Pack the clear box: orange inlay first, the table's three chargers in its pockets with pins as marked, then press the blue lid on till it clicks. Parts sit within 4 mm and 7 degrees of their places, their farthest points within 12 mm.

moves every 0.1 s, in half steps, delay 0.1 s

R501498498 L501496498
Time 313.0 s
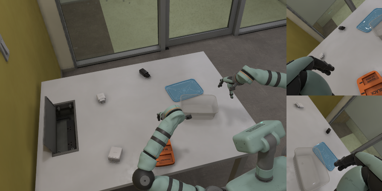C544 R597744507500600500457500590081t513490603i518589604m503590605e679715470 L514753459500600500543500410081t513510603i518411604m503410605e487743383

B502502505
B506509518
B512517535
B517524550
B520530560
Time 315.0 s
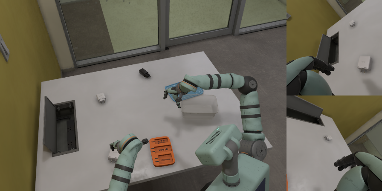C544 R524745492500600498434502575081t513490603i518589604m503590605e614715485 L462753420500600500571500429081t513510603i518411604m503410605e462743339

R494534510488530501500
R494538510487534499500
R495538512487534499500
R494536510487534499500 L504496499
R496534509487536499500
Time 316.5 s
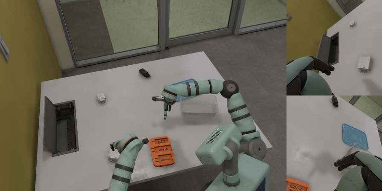C544 R518774498486594469526534590081t513490603i518589604m503590605e594722487 L462752420500600500571500429081t513510603i518411604m503410605e462743339

R493518498490536494500
R493516496490536494500
R492514494490536494500
R494514493490534492500
R494512491491534490500
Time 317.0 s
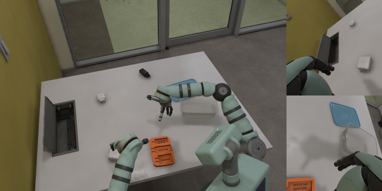C544 R515779497481592466557539572081t513490603i518589604m503590605e586726486 L462752420500600500571500429081t513510603i518411604m503410605e462743339

R493510489491536490500
R493510487492536492500
R495510487492536492500
R497512488494536491500
R497514488494534491500
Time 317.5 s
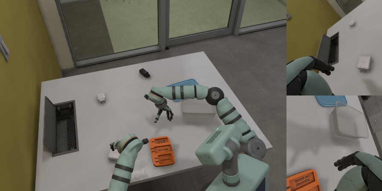C544 R512783494477591465581538545081t513490603i518589604m503590605e577729483 L462753420500600500571500429081t513510603i518411604m503410605e462743339

R499514488494536491500
R499514488494536491500
R498516486494536493500
R500518485494536493500
R502516485494536491500
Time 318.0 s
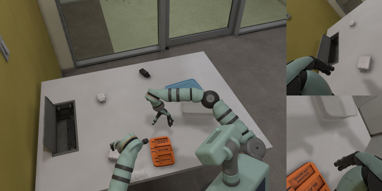C544 R511788490473591469594532512081t513490603i518589604m503590605e572734483 L462753420500600500571500429081t513510603i518411604m503410605e462743339

R501516487494536491500
R500518485494536493500
R502520485496536493500
R502520485496536493500
R502518485494536493500
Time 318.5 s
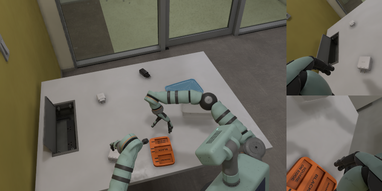C544 R510794487470592474594524478081t513490603i518589604m503590605e571740485 L462753420500600500571500429081t513510603i518411604m503410605e462743339

R502520485494536493500
R502520485496538493500
R504520484496538491500
R504520484496536491500
R502520485496536493500
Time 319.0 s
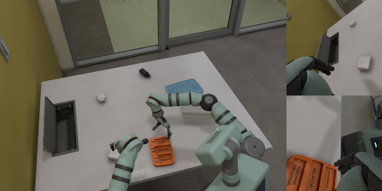C544 R510800483469593481582516445081t513490603i518589604m503590605e573746489 L462752420500600500571500429081t513510603i518411604m503410605e462743339

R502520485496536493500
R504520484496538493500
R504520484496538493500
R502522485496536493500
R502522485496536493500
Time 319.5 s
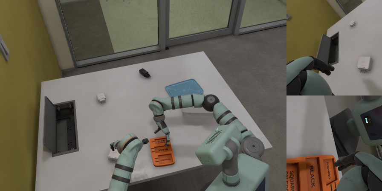C544 R509806480471595489559508419081t513490603i518589604m503590605e577752494 L462752420500600500571500429081t513510603i518411604m503410605e462743339

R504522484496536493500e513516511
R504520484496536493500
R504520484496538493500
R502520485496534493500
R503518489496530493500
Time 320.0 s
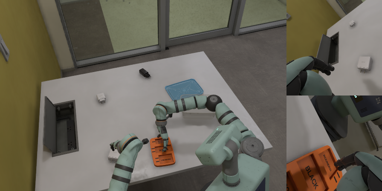C544 R510813476475597495528502404081t513490603i518589604m503590605e582757498 L462752420500600500571500429081t513510603i518411604m503410605e462743339

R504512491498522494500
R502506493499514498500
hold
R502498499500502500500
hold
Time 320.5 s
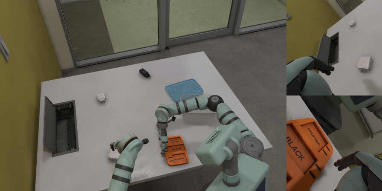C544 R510816474478598497513500401081t513490603i518589604m503590605e585759499 L462752420500600500571500429081t513510603i518411604m503410605e462743339

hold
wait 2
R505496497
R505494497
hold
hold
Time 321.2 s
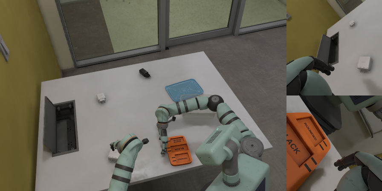C544 R510816474478598497513500401081t513490603i518589604m503590605e585759499 L462752420500600500571500429081t513510603i518411604m503410605e462743339

hold
R516498500
R533496500
R556496500
R572496500500498500500
R581496500
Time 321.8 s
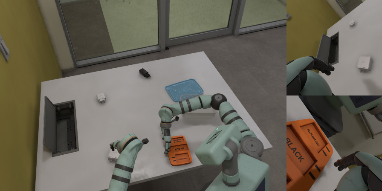C544 R516816474478597498513500401081t513490603i518589604m503590605e592758502 L462753420500600500571500429081t513510603i518411604m503410605e462743339

R579498500
R562498500498498499500
R539498500
R520498499
hold
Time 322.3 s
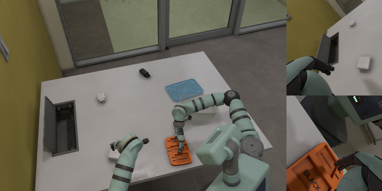C544 R534816474478597496514500401081t513490603i518589604m503590605e608756505 L462752420500600500571500429081t513510603i518411604m503410605e462743339

hold
hold
R499506498
R499516498502500499500
R498522501
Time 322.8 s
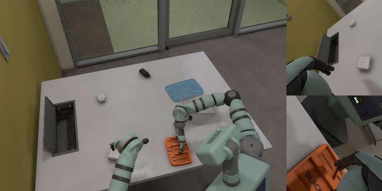C544 R534818474479598497514500401081t513490603i518589604m503590605e607757505 L462752420500600500571500429081t513510603i518411604m503410605e462743339

R498526499
R499524498
R499518498
hold
hold
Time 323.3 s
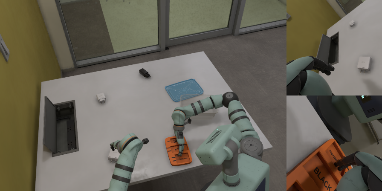C544 R533824474479598497514500401081t513490603i518589604m503590605e606760505 L462752420500600500571500429081t513510603i518411604m503410605e462743339

hold
Rt500505501i500495501m500495500
R502498499
Ri500495501m500495500
Rt500503500i500499500m500495500
Rt500501500m500495500
Rt500506501i500497501m500499500
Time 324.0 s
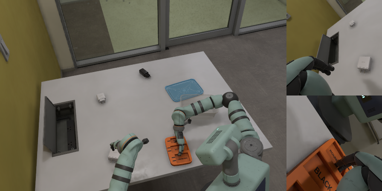C544 R533824474479598497514500401078t513493604i518584605m503583605e606760505 L462752420500600500571500429081t513510603i518411604m503410605e462743339

Rt500518503i500489502m500496501
Rt500529502i499483502m500492501
Rt501531500i499480501m500489500
Rt501530500i499481502
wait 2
R501482498
R502464499
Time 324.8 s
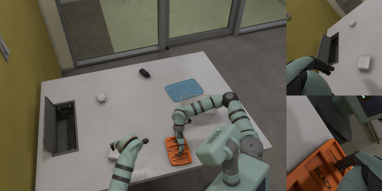C544 R533823474479598497514500401074t513496605i517583606m503583605e606759505 L462752420500600500571500429081t513510603i518411604m503410605e462743339

R507440504500504500500
R513424511501510502500e526462495
R524430527499522502500
R533444541499534502500
R537454546499538502500
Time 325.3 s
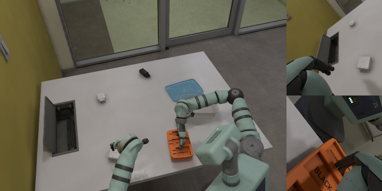C544 R536809478477597499505500400074t513496605i517583606m503583605e613752504 L462753420500600500571500429081t513510603i518411604m503410605e462743339

R539460548501536502500
R539462548501536502500
R537462548501538504500
R537464548501538502500
R537468548501538502500
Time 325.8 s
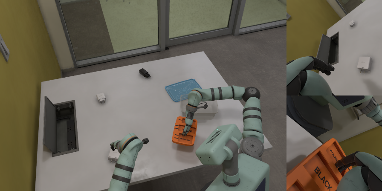C544 R546798492476597508470500405074t513496605i517583606m503583605e633748501 L462752420500600500571500429081t513510603i518411604m503410605e462743339

R537472548501538502500
R539474548502536501500
R540478550502536499500
R540484551502538499500
R538490552502538499500
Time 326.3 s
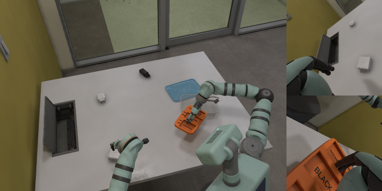C544 R557791506479596516438500421074t513496605i517583606m503583605e647747495 L462752420500600500571500429081t513510603i518411604m503410605e462743339

R538494550502538499500
R536500551501538498500
R534504551499538498500
R534508549498538501500
R531510548498536501500
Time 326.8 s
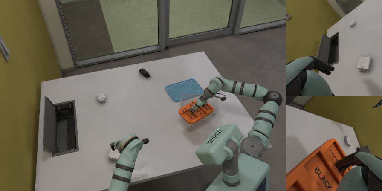C544 R567791521487596523414501449074t513496605i517583606m503583605e655748490 L462752420500600500571500429081t513510603i518411604m503410605e462743339

R531510548499536498500
R529512548499538498500
R529514548498538501500
R529514548498536501500
R526512545498534501500
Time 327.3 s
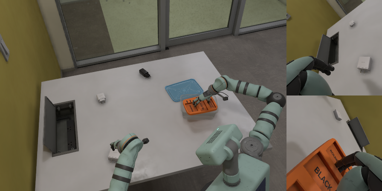C544 R576795535496597524402500482074t513496605i517583606m503583605e659748488 L462752420500600500571500429081t513510603i518411604m503410605e462743339

R522512538498530499500
R515508527498524499500t500529500
R510504516500516500500
R506500507
hold
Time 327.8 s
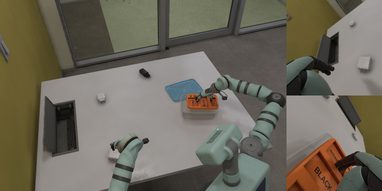C544 R581799545502598521400500508074t512496605i517583606m503583605e659749488 L462752420500600500571500429081t513510603i518411604m503410605e462743339

hold
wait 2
R499496496
R497496497
hold
hold
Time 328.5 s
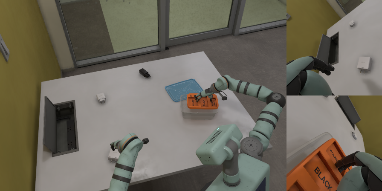C544 R581799545502598522400500508074t512496605i517583606m503583605e659749488 L462752420500600500571500429081t513510603i518411604m503410605e462743339

hold
R489498497
R476504496
R477520498
R481538499499498498500
R491550498
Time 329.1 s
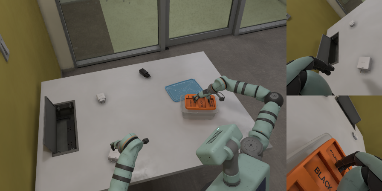C544 R577802545502598522400500508074t512496605i517583606m503583605e656749491 L462752420500600500571500429081t513510603i518411604m503410605e462743339

R497554497500500500500e486504510
R501550496
R501542498
R501536498
R501528498
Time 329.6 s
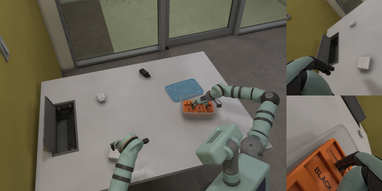C544 R576816545503598521400501507074t512496605i517583606m503583605e653751493 L462752420500600500571500429081t513510603i518411604m503410605e462743339

R501520498
R501516496
R501508496
R499500498
hold
